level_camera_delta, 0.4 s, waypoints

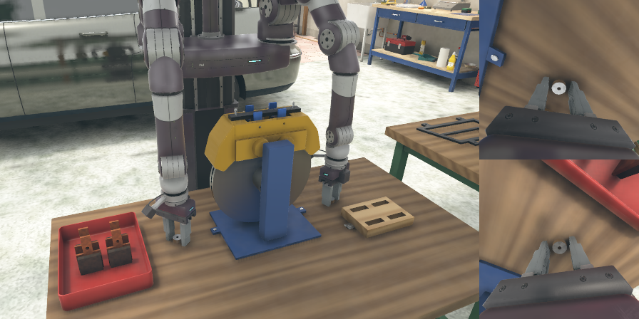R -159 662 816, 0 100 -1, -90 1 44, 40. L 303 661 1019, 1 100 0, 71 -1 70, 40. Base. Camera 1377, 1 46 89, 100 -1 0

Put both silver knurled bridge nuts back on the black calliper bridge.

R499500500500500499460 L500500500500500500460 B500500500
